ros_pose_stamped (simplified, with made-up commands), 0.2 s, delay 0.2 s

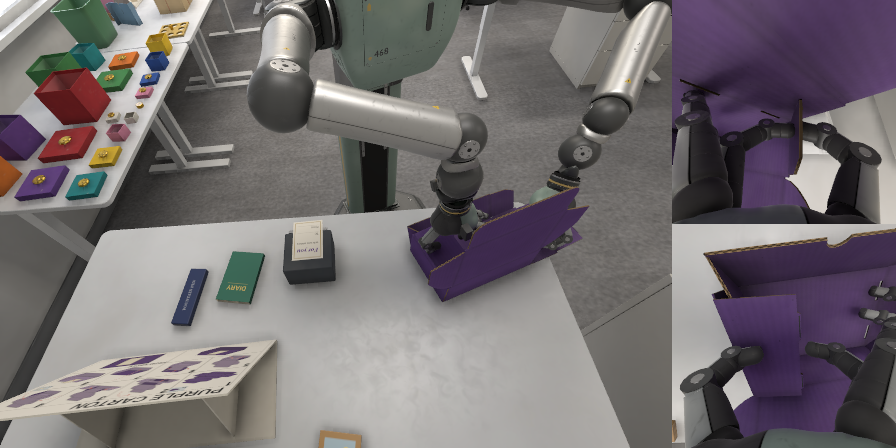R 524 -62 889, 0 10 -100, 1 100 10, 43, tips 0 -31 127, 23 103 129, 0 30 131, -23 103 129. L 574 144 821, 36 -45 -82, 77 64 -1, 0, tips 0 21 126, 23 -91 139, 0 4 125, -23 -88 141. Base. Camera 844 -373 1566, -57 11 -81, 33 94 -11
right_pose: {position: {x: 0.5240, y: -0.0615, z: 0.8892}, orientation: {x: 0.005, y: 0.999, z: 0.048, w: 0.002}}
right_gripper: {position: 0.0434}
right_thumb: {thumb_x: 0.0000, thumb_y: -0.0311, thumb_z: 0.1268}
right_index: {index_x: 0.0230, index_y: 0.1028, index_z: 0.1290}
right_middle: {middle_x: 0.0000, middle_y: 0.0300, middle_z: 0.1307}
right_ring: {ring_x: -0.0230, ring_y: 0.1030, ring_z: 0.1288}
left_pose: {position: {x: 0.5744, y: 0.1444, z: 0.8210}, orientation: {x: 0.403, y: 0.865, z: -0.132, w: 0.269}}
left_gripper: {position: 0.0000}
left_thumb: {thumb_x: 0.0000, thumb_y: 0.0207, thumb_z: 0.1262}
left_index: {index_x: 0.0230, index_y: -0.0905, index_z: 0.1390}
left_middle: {middle_x: 0.0000, middle_y: 0.0043, middle_z: 0.1250}
left_ring: {ring_x: -0.0230, ring_y: -0.0881, ring_z: 0.1406}
base: {forward: 0.0000, left: 0.0000, turn_left: 0.000}

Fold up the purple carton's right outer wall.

right_pose: {position: {x: 0.5225, y: -0.0945, z: 0.9203}, orientation: {x: 0.004, y: 0.985, z: 0.175, w: -0.002}}
right_gripper: {position: 0.0426}
right_thumb: {thumb_x: 0.0000, thumb_y: -0.0303, thumb_z: 0.1296}
right_index: {index_x: 0.0230, index_y: 0.1021, index_z: 0.1287}
right_middle: {middle_x: 0.0000, middle_y: 0.0297, middle_z: 0.1303}
right_ring: {ring_x: -0.0230, ring_y: 0.1022, ring_z: 0.1288}
left_pose: {position: {x: 0.5728, y: 0.1464, z: 0.8065}, orientation: {x: 0.411, y: 0.863, z: -0.124, w: 0.266}}
left_thumb: {thumb_x: 0.0000, thumb_y: 0.0071, thumb_z: 0.1204}
left_index: {index_x: 0.0230, index_y: -0.0886, index_z: 0.1403}
left_middle: {middle_x: 0.0000, middle_y: 0.0209, middle_z: 0.1135}
left_ring: {ring_x: -0.0230, ring_y: -0.0886, ring_z: 0.1403}
base: {forward: -0.0001, left: 0.0001, turn_left: 0.001}
